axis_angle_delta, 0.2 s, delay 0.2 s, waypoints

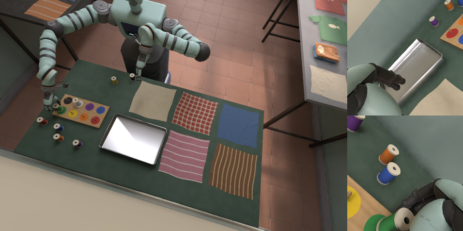R 755 -272 846, 0 1 -100, 100 -8 0, 24, tips 13 20 105, 18 56 105, 4 56 106. L 486 161 1013, 0 0 -100, -100 0 0, 81, tips 13 10 103, 18 -89 104, 3 -89 105. Base. Camera 1029 430 1754, -42 -4 -91, -26 96 8

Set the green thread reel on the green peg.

right position: 0.0 0.0 -0.6; gripper: 0.9; thumb: 0.1 1.7 -0.5; index: -0.1 -1.1 -0.3; middle: 0.0 -0.6 -0.2
left position: 0.0 0.1 0.0; rotation: -0.02 -1.00 -0.04 0.1
base: 0.0 0.0 0.0
